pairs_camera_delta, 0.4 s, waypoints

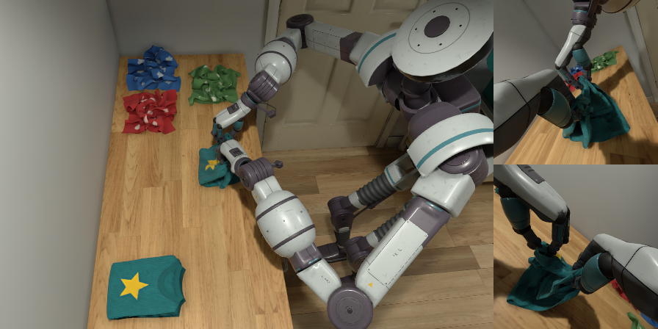R -81 -90 1460, -18 64 74, -92 15 -36, 0, tips 17 43 153, 29 61 153, 11 65 156. L -66 -7 1400, -25 33 91, 49 85 -17, 0, tips 21 -49 152, 25 -71 155, 6 -68 154. Base. Camera 2019, 5 -61 -79

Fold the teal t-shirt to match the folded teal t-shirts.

R: position x=+13 y=+16 z=+30 rotation rx=-9.8 ry=-0.4 rz=-3.3 thumb thumb_x=+9 thumb_y=+37 thumb_z=-15 index index_x=+0 index_y=-17 index_z=-8 middle middle_x=-4 middle_y=-16 middle_z=-8 | L: position x=+12 y=+15 z=+23 rotation rx=-3.1 ry=-1.3 rz=-6.2 grip=+1 thumb thumb_x=+5 thumb_y=-29 thumb_z=-13 index index_x=+4 index_y=+24 index_z=-10 middle middle_x=+1 middle_y=+9 middle_z=-4 | base forward=+0 left=+0 turn_left=+0.0
